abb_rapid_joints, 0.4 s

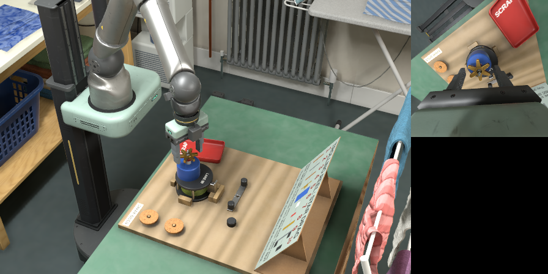R joints 11 23 -25 102 11 58 -14, 464 -257 153, 0 0 -100, 45 90 0, 66. Torso joints 528. Camera 992 -1269 1190, -32 69 -65, 91 42 -1
MoveAbsJ [11.0,22.8,-25.5,101.7,11.5,57.9,-14.5], vmax, fine, tool0;
g_MoveTo 66.3;
Set_torso [527.8];

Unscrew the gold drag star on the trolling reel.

MoveAbsJ [3.3,24.6,-35.6,101.8,16.5,58.7,32.8], vmax, fine, tool0;
